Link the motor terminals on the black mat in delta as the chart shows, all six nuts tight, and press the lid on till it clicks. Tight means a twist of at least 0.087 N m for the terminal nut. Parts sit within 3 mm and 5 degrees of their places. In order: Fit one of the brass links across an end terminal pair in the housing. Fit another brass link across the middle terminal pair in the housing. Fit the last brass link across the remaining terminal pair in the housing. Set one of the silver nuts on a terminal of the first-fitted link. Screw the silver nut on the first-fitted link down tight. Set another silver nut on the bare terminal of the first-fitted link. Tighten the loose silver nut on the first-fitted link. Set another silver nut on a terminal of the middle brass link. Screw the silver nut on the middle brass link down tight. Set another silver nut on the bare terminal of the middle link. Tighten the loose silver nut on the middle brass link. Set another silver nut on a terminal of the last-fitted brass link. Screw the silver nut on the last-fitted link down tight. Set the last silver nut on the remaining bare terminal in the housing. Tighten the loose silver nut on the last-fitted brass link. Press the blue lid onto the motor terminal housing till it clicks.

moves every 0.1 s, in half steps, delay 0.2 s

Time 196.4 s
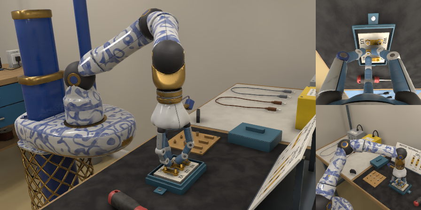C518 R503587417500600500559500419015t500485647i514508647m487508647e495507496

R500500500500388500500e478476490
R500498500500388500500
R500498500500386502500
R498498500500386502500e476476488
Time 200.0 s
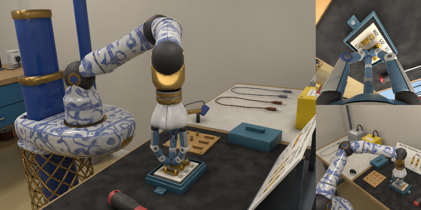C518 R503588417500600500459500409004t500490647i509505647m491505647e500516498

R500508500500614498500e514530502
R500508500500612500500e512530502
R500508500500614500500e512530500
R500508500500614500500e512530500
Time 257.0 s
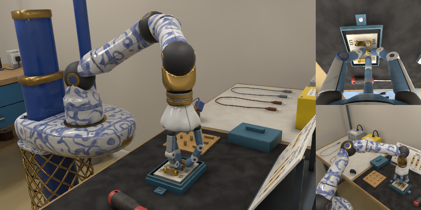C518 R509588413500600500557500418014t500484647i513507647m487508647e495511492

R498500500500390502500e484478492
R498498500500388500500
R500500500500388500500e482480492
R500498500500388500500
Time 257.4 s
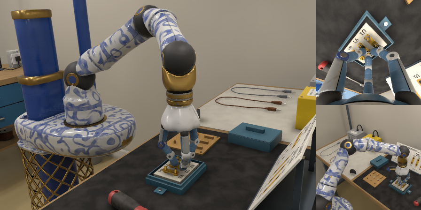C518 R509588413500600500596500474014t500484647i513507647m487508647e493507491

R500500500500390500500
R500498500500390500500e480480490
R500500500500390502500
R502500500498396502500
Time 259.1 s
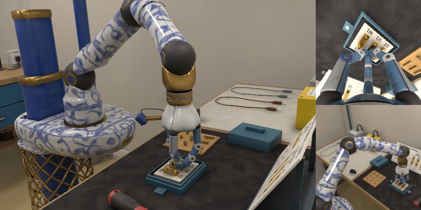C518 R509588413500600500546500589002t500491647i507504647m491505647e484499486

R500510500500564500500
R500510498500592500500i494497497m506496497
R500510500500606500500t500504498i493497496m507496496e526524512
R500510500500612500500i492496495m508495495e528528514
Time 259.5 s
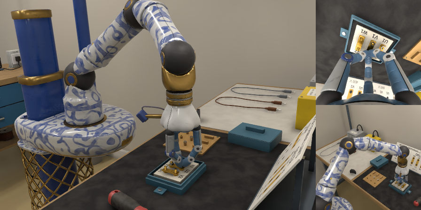C518 R509588413500600500572500570000t500495645i506503645m494504645e486501487

R500510500500612500500t500505497i491495494m509495494e526528512
R500510500500610500500e524528508
R498510500500610500500i491495495e524528508
R498510500502610500500e522528506
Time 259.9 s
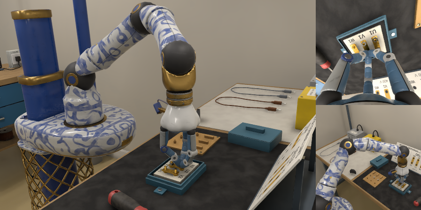C518 R509588413500600500599500488000t500495645i506503645m494503645e492506491

R498510500502610500500e520528506
R498510500500610500500e520528506
R498510500500610500500e518528508
R500510500500612500500e518528506
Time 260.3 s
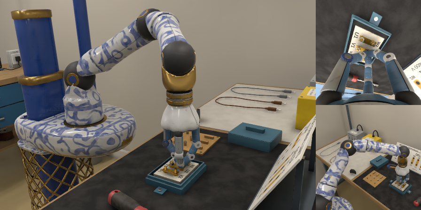C518 R509588413500600500563500422000t500495644i506503645m494503645e496511492

R500510502500610500500e518528506
R500510502500610500500e518528506
R498510502502610500500e516528504
R498510502502610500500e514528502
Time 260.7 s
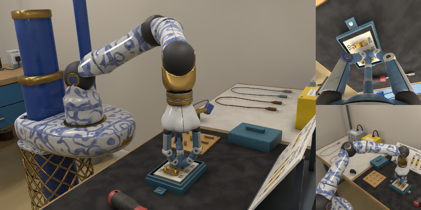C518 R509588413500600499489499401000t500495644i506503645m494503645e499516493

R500510502500612500500e512526502
R500510502500602500500e512524504
R500510502500566500500
R500510502502528500500
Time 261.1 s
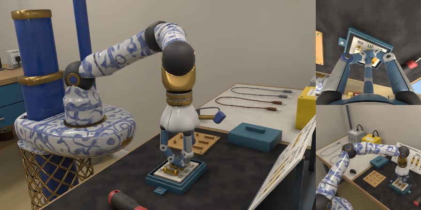C518 R509588413500600499423500436000t500495644i506503645m494503645e501520494

hold
hold
R500514502t500508496i488493492m513493492
R500516502t500516490i478488483m522487483
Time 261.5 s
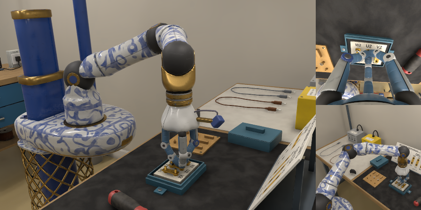C518 R509588413500600500416500446000t500495644i506503645m494503645e501521494

R500520502500504500500t500521486i473485476m528484476
R500522502500510502500t500521485i472484475
R500522502502520502500t500522484i471484474m529483474
R500524502502530500500i470483473m530483473
R500522502502536500500t500523483i470483472m531483472
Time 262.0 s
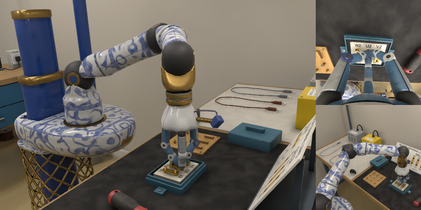C518 R509588413500600499412500452000t500495644i506503645m494503645e502521494

R500522502502538500500
R502522502502538502500e508522500
R502522502502538502500e508524500
R500522502502538500500e508520500
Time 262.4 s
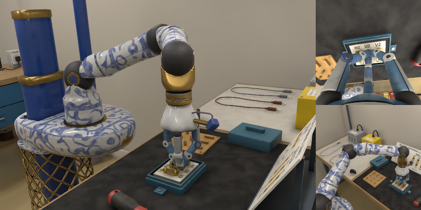C518 R509588413500600499403500477000t500495644i506503645m494503645e502523494

R500522502502538500500
R500522502502538500500
R502522502502538502500
R502522502502538502500
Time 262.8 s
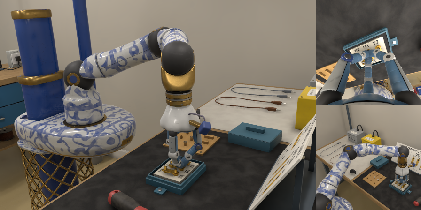C518 R509588413501600499400501503000t500495644i506503645m494503645e503524494

R502522502502538500500
R500522502502538500500
R500522502502538500500e508522502
R502522502502538500500
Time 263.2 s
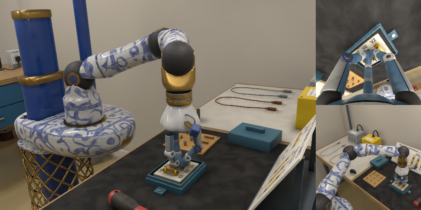C518 R509588413500600500405501530000t500495644i506503645m494503645e503525494

R502522502502538500500
R502522502502538502500
R502522502502538502500
R502522502502540500500
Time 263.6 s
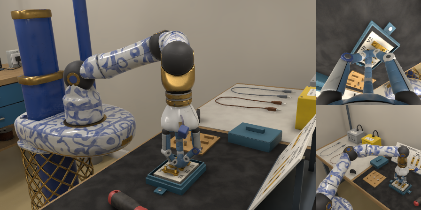C518 R509588413500600500416501554000t500495644i506503645m494503645e504527494

R500522502502540500500
R502522500502538500500e506522502
R502522500502536500500
R500522500502524502500
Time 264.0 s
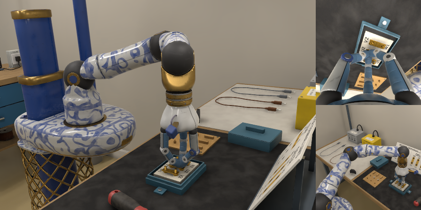C518 R509588413500600500433501575000t500495644i507503645m494503645e504528494

hold
hold
R500516500500502500500t500523484i470484473m530483473
R500508500t500516489i477488481m523487481
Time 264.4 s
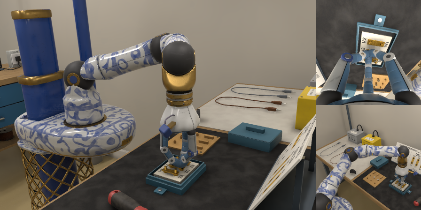C518 R509588413500600500441500581000t500495644i506503645m494503645e504529494

R500504500t500502498i493497495m507496495
R500500500t500491502i505504501m494504501
R500498500t500489503i507506502m492505502
Rt500488503i508506502m491506502
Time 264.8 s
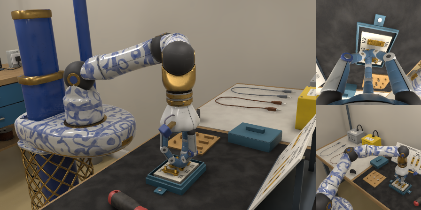C518 R509588413500600500441500581000t500494644i507503645m494503645e504529494

Rt500494501i505503501m495503501
Rt500499500
Rt500502499i500500501m500499500
Ri499500500
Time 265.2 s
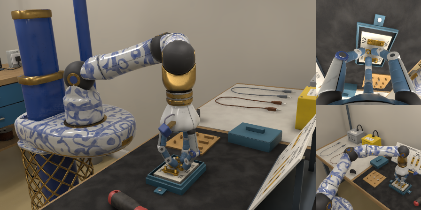C518 R509587413500600500442500581016t500484646i514508647m486508646e504528494

R500498500t500499500i501501500m499501500
R500490500
R500480502500494500500m499501500
R502478512500466500500
R506480526502436500500e498478524
R510488546502410500500e502478544
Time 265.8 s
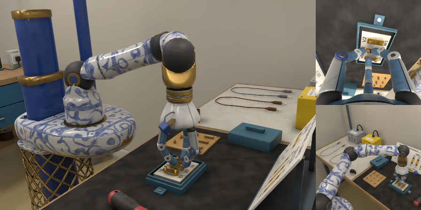C518 R509585413500600500439500579018t500483647i515509647m485509646e504526495

R515496562500396500500e503476560
R515500572500390500500e501474570
R515500572500388500500
R515500572500388502500
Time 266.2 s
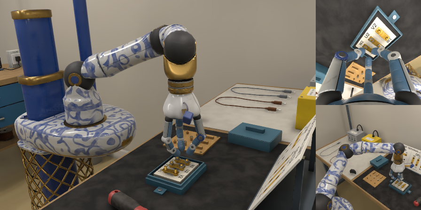C518 R512583424500600500403500525019t500483647i515509647m485509646e504521507

R517500574500388502500e485464566
R517500574500388502500e481466564
R517500572502388500500e475464560
R515500572502388500500e469460556
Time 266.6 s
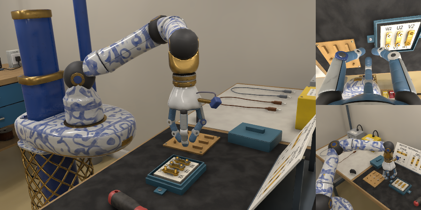C518 R515583439500600499415500447019t500483647i515509647m485509646e501513521

R517500574502388502500e465458552
R515500570500388502500e464460548
R515504564500392500500e464462538
R511512550502406500500e472470522
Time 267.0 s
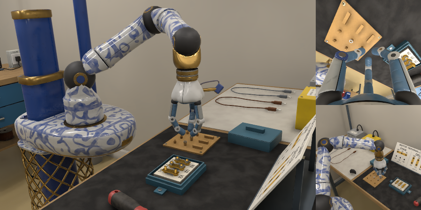C518 R518583455500600500480500402019t500483647i515509647m485509646e494505533

R508522532502426502500e484482508
R504524514500458500500e496496502
R502518504500484500500e500500500
R500510500e502502498
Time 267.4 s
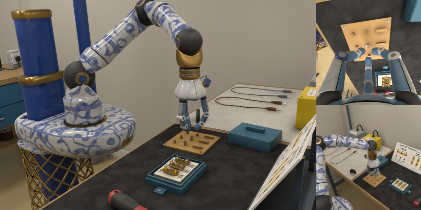C518 R520586464500600500541500409019t500483647i515509647m485509646e490500536

Re502502498
R498500500
hold
hold
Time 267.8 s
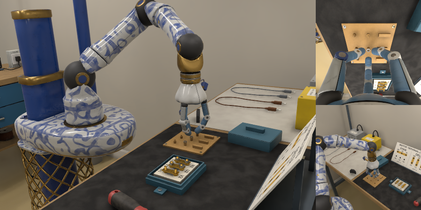C518 R520588464500600500544500410019t500483647i515509647m485509646e490501535

hold
R500502500
R500506498
R500512498
R500516500
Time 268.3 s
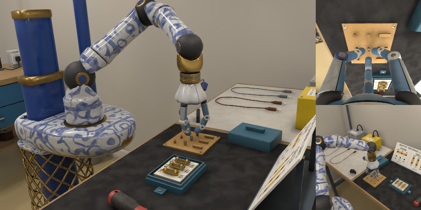C518 R520589464500600500543500410019t500483647i515509647m485509646e490501535

R500518502
R500516500
R500512498
R500508500
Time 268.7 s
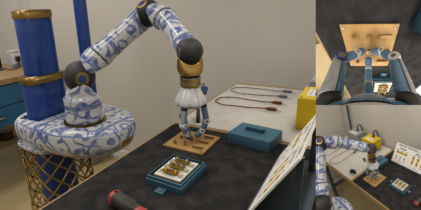C518 R520592464500600500543500410019t500483647i515509647m485509646e491502535

hold
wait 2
Rt500505500i496497500m504498500
hold
Rt500505500i496497500m504497500
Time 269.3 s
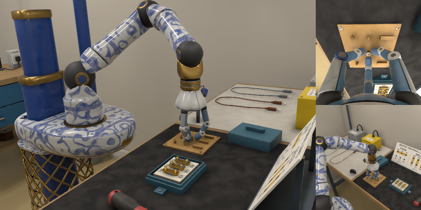C518 R520593464500600500543500410018t500483647i515509647m485509646e491502535

Rt500503499i497498499m503498499
Rt500505498i494497497m506497497
Rt500501499i498499499m501499499
Rt500504498i495497497m505497497
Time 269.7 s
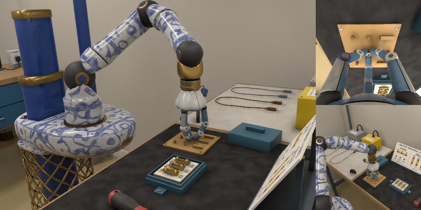C518 R520593464500600500543500410008t500488646i511506647m489506646e491502535

Rm505497498
hold
hold
R500496500
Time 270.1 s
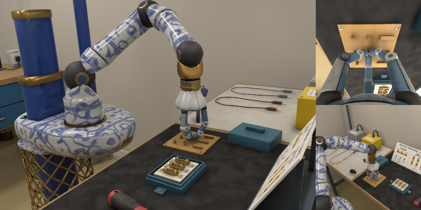C518 R520593464500600500543500410006t500489646i510505646m490506646e491502535

R500490500
R500478500
R500470496500496500500
R494460486500474500500e486480490
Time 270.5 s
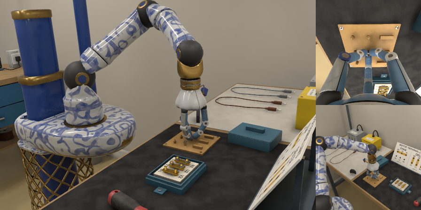C518 R520592464500600500543500410006t500489646i510505646m490506646e491502535

R488458472500446500500e482472474
R479468448500422500500e483468450
R471484426500404500500e485470428
R465494412500398500500e487474416
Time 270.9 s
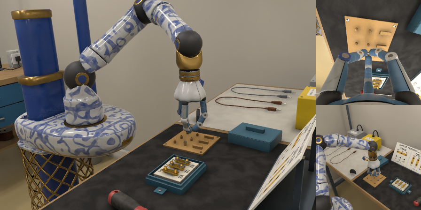C518 R519584460500600500565500424006t500489646i510505646m490506646e487496529

R463498408500396500500e487480412
R463498406498394500500e485486412
R463500406498394500500e483494414
R463498406498394500500e483498414
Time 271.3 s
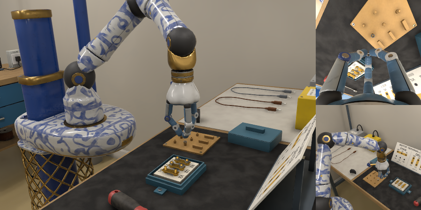C518 R512583442500600501599500487006t500489646i510505646m490506646e484492511

R463500408500396500500e481504416
R465500412498396500500e479506422
R467500420498398500500e479508430
R475506442498412500500
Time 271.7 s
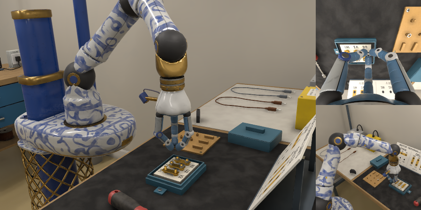C518 R504583422500600501581499559006t500489646i510505646m490506646e481493493

R484514464498434500500
R494516484498462500500
R498514494
R500508500
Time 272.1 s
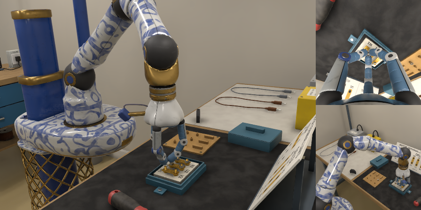C518 R500585411500600500536500593006t500489646i510505646m490506646e478494484

hold
hold
R502502502
R502504502
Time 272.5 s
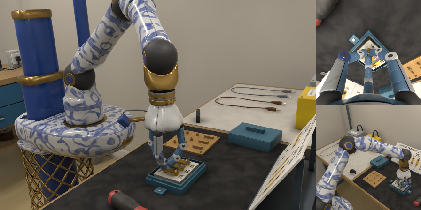C518 R499586411500600500534500594006t500489646i510505646m490506646e478494484

R500506502i496498499m505497497
R500508500
R500506500
R500504500
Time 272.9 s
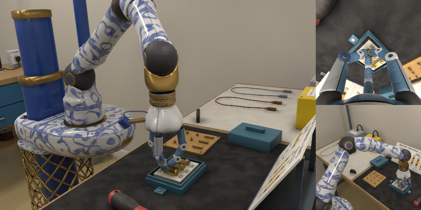C518 R500588411500600500534500594006t500489646i510506647m490505646e478494484

hold
hold
hold
Rt500502499i497499498m502499499
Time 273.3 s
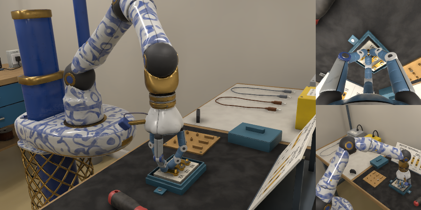C518 R500588411500600500534500594006t500489646i510506647m491505646e478495484

Rt500501500i499500500m500500501
Rt500499500i501501500m499500500
Rt500498500i502501500m498501500
Rt500497500i502501500
Rm498501500
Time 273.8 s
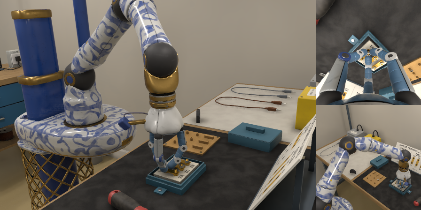C518 R500588411500600500534500594008t500488646i511506647m490506646e478495484

Rt500499500
hold
R500498500
R500492500
R500490500i501501500
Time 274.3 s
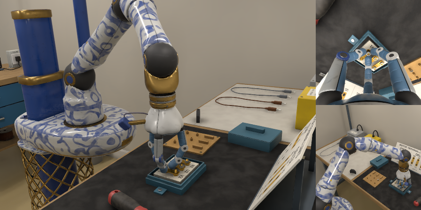C518 R500588411500600500534500594012t500486646i513507647m488507646e478495484

Rt500499500
Rm499501501
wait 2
Rt500504500i495497499m504498500
R498500500500502500500
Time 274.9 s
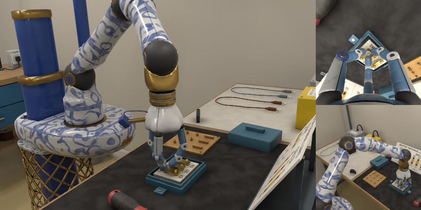C518 R500587411500600500534500594015t500485646i514508647m487508647e478494484

R498502500t500504500i495497500m505497500
R500502500500502500500t500504500i496498500m505497500
R500504500500514500500t500504500i500501500m501500500
R500506500500534500500t500501499i497499498m503498498
